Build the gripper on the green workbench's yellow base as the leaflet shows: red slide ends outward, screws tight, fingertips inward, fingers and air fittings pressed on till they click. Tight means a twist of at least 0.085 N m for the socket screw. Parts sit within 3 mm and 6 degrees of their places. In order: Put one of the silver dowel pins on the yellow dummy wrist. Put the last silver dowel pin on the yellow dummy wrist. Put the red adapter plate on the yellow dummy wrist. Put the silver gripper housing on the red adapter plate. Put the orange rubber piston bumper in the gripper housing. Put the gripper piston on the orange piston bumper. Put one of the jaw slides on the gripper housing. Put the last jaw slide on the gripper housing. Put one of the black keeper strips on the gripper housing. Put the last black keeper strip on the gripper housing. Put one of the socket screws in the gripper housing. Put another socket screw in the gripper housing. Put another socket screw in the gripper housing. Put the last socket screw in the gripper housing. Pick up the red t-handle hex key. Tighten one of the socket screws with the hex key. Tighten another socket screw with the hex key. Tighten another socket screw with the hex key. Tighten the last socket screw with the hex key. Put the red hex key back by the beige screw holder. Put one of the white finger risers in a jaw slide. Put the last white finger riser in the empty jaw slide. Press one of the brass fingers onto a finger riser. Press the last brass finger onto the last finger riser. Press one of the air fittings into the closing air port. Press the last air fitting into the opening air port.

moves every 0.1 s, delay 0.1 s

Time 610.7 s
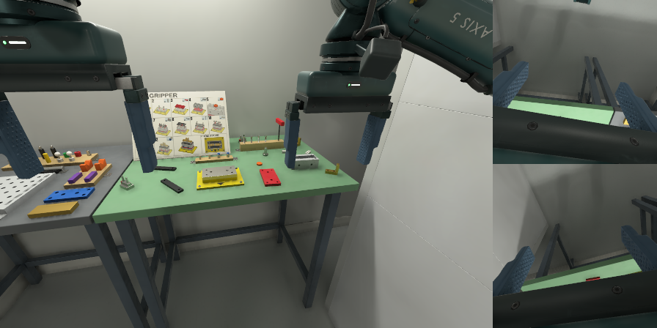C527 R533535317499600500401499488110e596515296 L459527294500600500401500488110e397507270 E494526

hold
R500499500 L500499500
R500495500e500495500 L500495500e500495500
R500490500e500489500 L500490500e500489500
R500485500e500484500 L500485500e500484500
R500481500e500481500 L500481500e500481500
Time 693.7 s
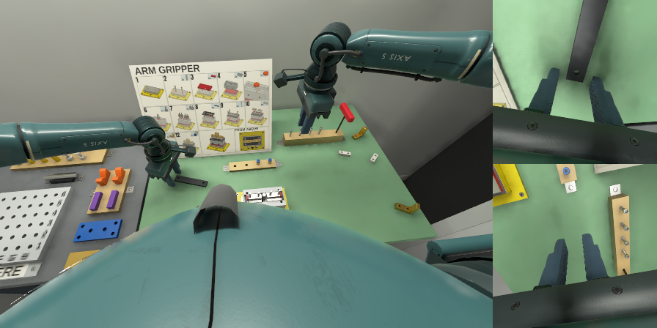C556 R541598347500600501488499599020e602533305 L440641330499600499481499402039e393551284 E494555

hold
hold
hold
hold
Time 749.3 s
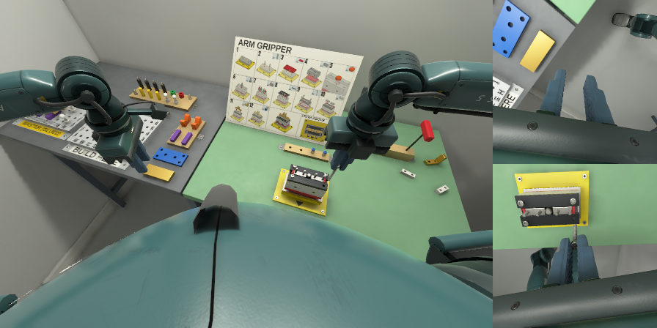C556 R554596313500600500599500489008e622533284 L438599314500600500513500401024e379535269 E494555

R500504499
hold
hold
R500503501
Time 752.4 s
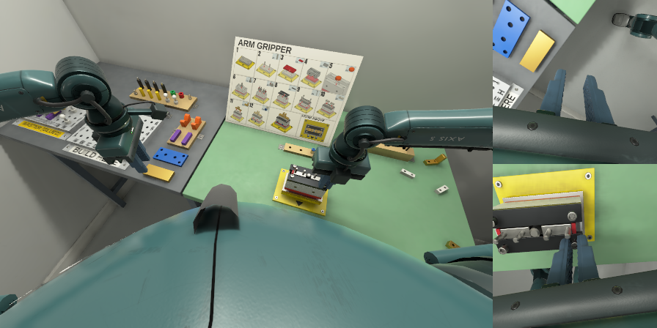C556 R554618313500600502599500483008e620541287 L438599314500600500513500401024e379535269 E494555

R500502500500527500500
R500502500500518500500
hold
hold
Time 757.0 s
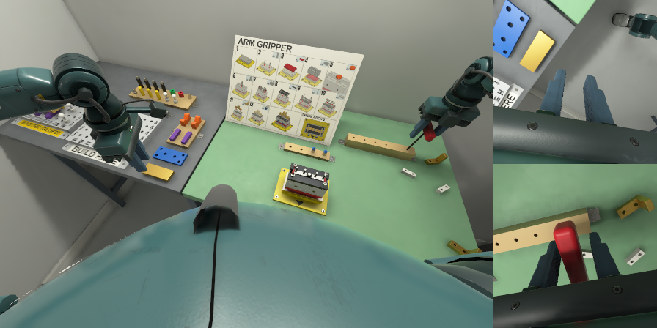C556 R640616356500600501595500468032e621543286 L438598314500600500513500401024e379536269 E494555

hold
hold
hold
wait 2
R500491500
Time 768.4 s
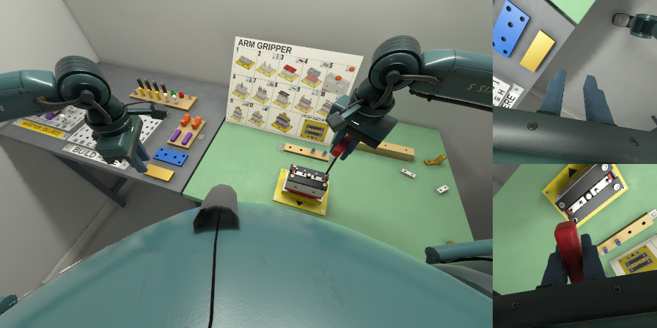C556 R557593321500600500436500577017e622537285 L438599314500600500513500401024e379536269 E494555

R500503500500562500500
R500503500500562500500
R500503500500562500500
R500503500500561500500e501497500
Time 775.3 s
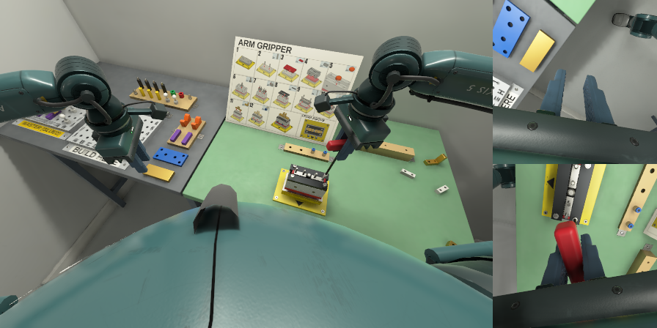C556 R557594321499600500497500600017e622538285 L438599314500600500513500401024e379536269 E494555

R500503500500562500500
R500503500500561500500e501499500
R500503500500561500500
R500503500500562500500
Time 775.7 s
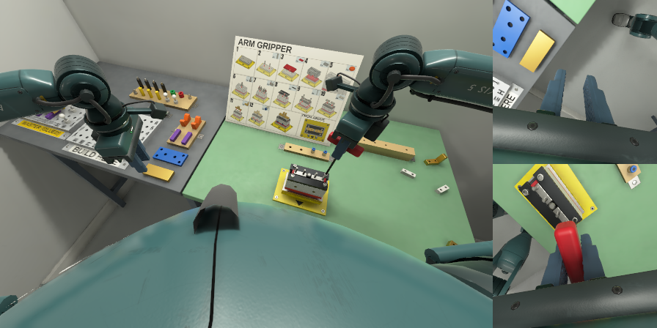C556 R557593321500600501576500566017e622537285 L438598314500600500513500401024e379535269 E494555

R500503500500561500500
R500503500500561500500e501499500
R500503500500562500500
R500503500500562500500
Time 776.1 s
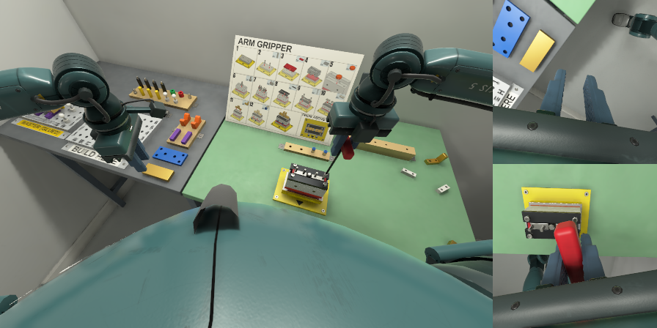C556 R557593321500600501599500484017e622537285 L438598314500600500513500401024e379536269 E494555

R500503500500562500500
R500503500500562500500
R500503500500561500500e501498500
R500503500500557500500
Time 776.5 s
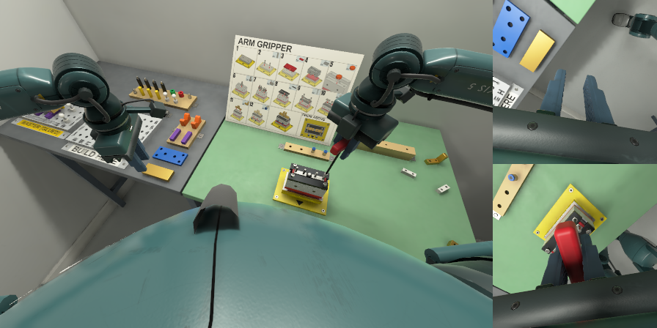C556 R557593321501600501550500413017e622537285 L438598314500600500513500401024e379536269 E494555

R500503500500537500500
R500503500500515500500
hold
hold
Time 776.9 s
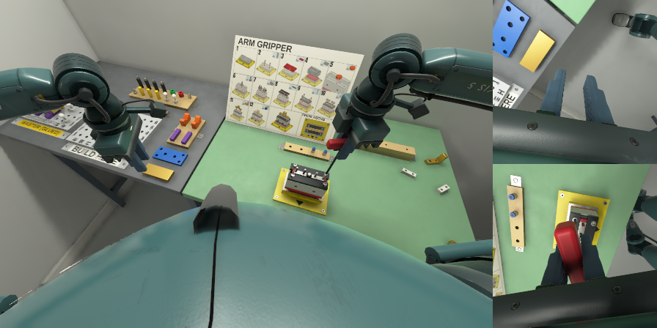C556 R557593321501600500509500400017e622537285 L438598314500600500513500401024e379536269 E494555

R500498500
R500493500500495500500
R500492500500475501500
R500494500500454501500
R500497500500443500500
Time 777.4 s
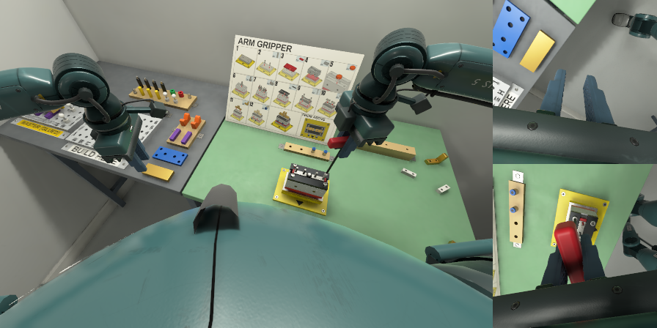C556 R557591321500600500523500403017e622536285 L438598314500600500513500401024e379536269 E494555

R500499500500440500500
R499500500500440500500e500498501
R499500500500439500500
R499500500501439500500
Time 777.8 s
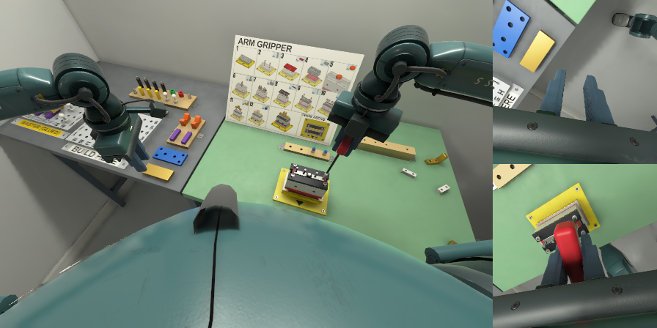C556 R557590321500600500588500452017e622537285 L438598314500600500513500401024e379536269 E494555

R500500500500439501500
R500500500500439501500
R500499500500439500500e501498500
R500499500501440500500
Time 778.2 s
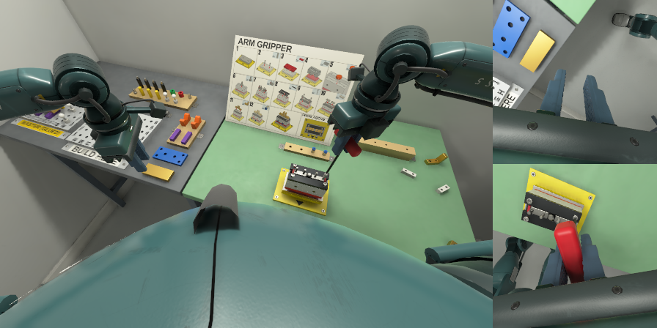C556 R557590321499600501592501538017e622537284 L438598314500600500513500401024e379536269 E494555

R500499500500440500500
R500500500500439500500
R500500500500439500500e501499500
R500500500500439500500
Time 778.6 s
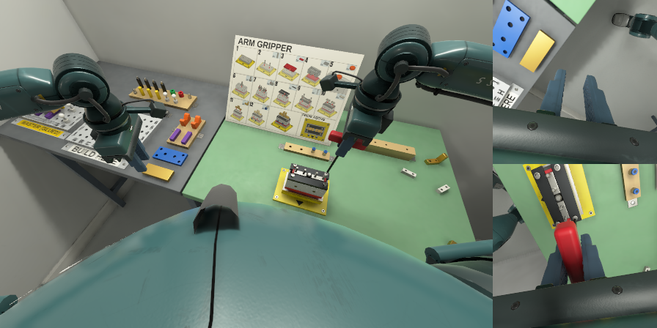C556 R557590321499600501530500595017e622537284 L438598314500600500513500401024e379536269 E494555

R500500499500439500500
R500500499500439500500
R500500500500439500500e500498501
R500499500500439500500
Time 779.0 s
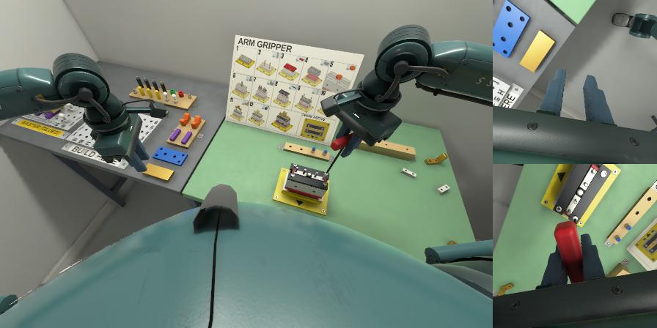C556 R557590321499600500445499584017e622537284 L438598314500600500513500401024e379536269 E494555

R500499500500439500500
R501500500500440500500
R501500500500439500500
R500500500500439500500e499498502
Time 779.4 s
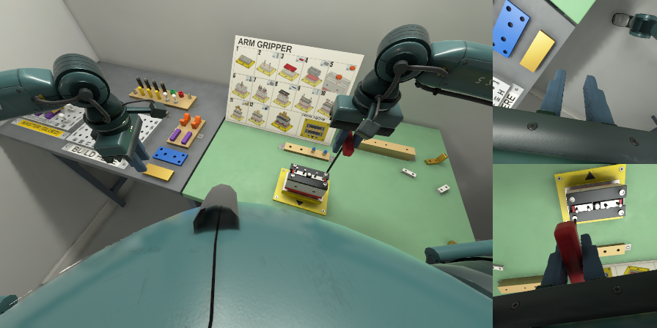C556 R557590321499600500402499522017e622537285 L438598314500600500513500401024e379536269 E494555

R500499500500443500500
R500499501500463500500
hold
R500500500
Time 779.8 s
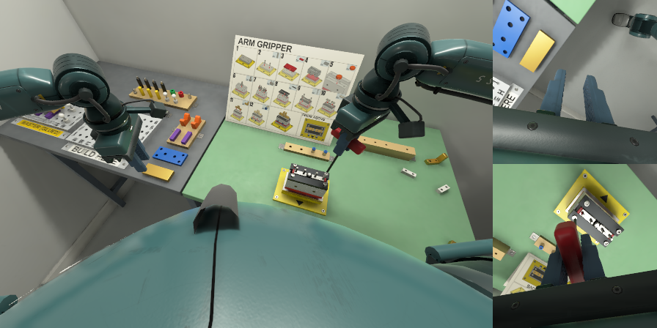C556 R557590321500600500419500441017e622536285 L438598314500600500513500401024e379536269 E494555

R500500500500500500500
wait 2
R500504499
R500508499
R500509499
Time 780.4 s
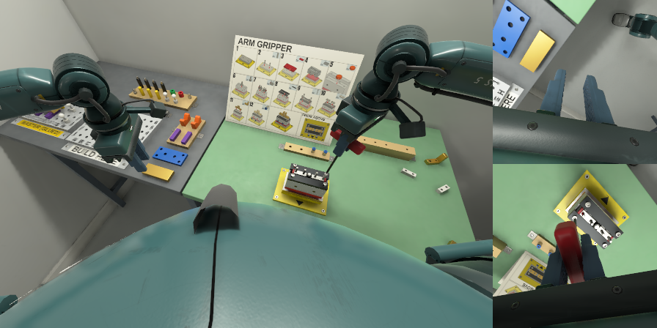C556 R557590321500600500421500439017e622537285 L438598314500600500513500401024e379536269 E494555

R500508500500504500500
R500505500500524500500
R499503500500546500500
R499503500500558500500e499500501
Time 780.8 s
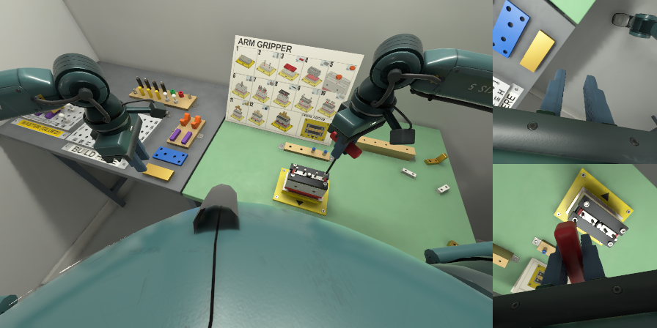C556 R557593321500600500409500458017e622538285 L438598314500600500513500401024e379536269 E494555

R500503500500561500500
R500503500500562500500
R500503500500562500500
R500503500500562500500e500499500
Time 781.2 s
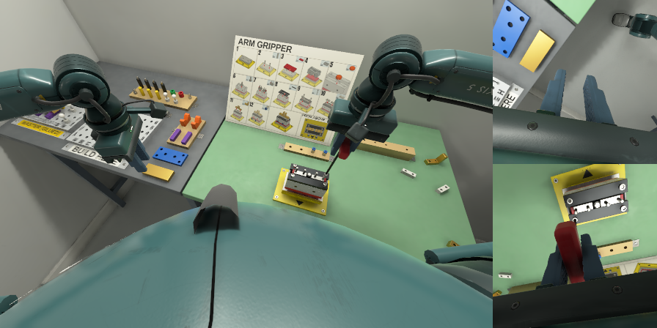C556 R557593321500600500406500533017e622538285 L438598314500600500513500401024e379536269 E494555

R500503500500561501500
R500503500500561501500
R500503500500561500500
R500503500500561500500
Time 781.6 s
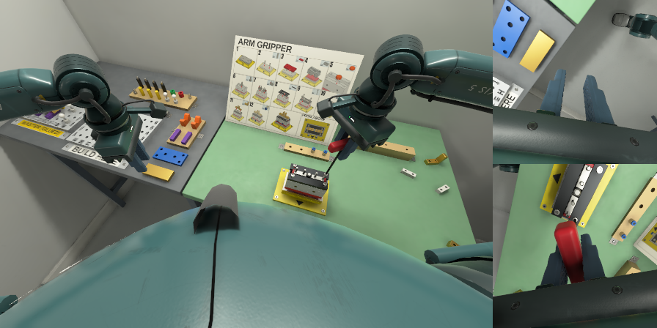C556 R557593321499600501476499597017e622538285 L438598314500600500513500401024e379536269 E494555

R500503500500562500500e500499500
R500503500500562500500
R500503500500562500500
R500503500500561500500
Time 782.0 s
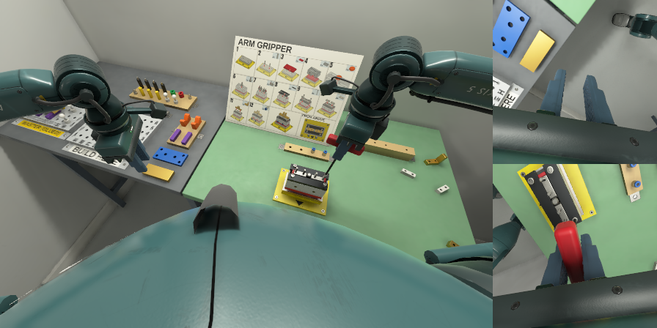C556 R557593321500600501559499580017e622538285 L438598314500600500513500401024e379536269 E494555

R501503500500562501500e499500500
R501503500500562501500
R500503500500562500500
R500503500500561500500
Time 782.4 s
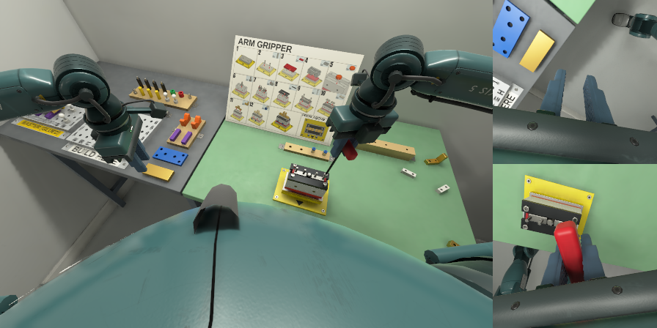C556 R557593321500600501600500505017e622538284 L438598314500600500513500401024e379536269 E494555

R500503500500561500500e501499500
R501503500500561500500
R500503500500561500500
R500503500500562500500
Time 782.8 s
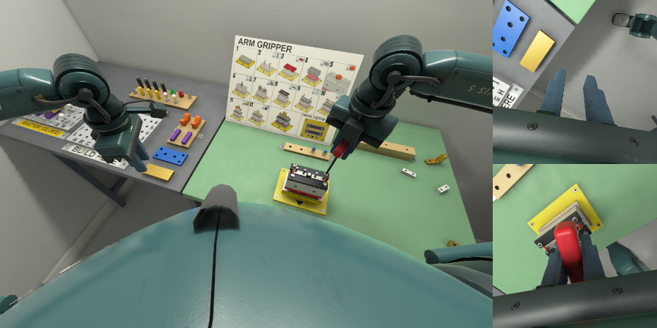C556 R557593321501600501568501427017e622538285 L438598314500600500513500401024e379536269 E494555

R500503500500558500500
R501503500500538500500
hold
hold
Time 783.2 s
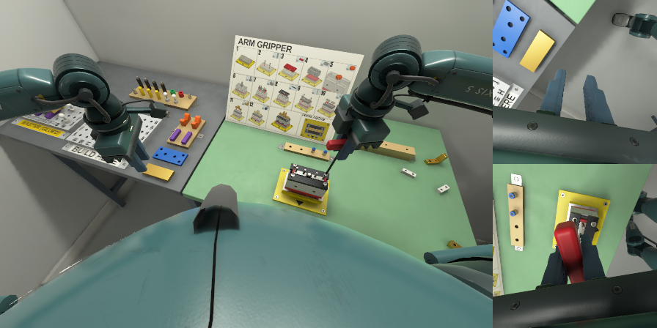C556 R557593321501600501509501400017e622539285 L438598314500600500513500401024e379536269 E494555

hold
R500498500
R500493500499495500500
R500492500499475500500e500494501
R500494501500454500500e500495500
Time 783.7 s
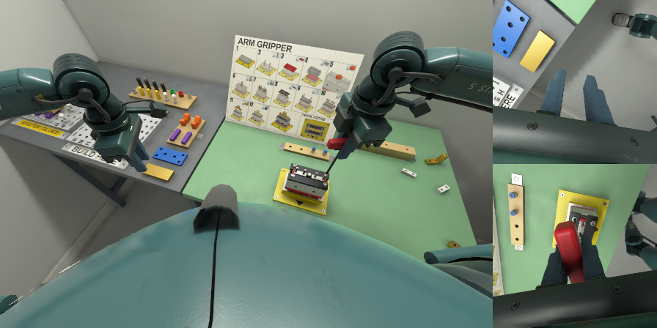C556 R557592321501600500511500401017e622539285 L438598314500600500513500401024e379536269 E494555

R500497501500443500500e502496499
R500499500500441500500
R500500500500440500500
R500500500500439501500
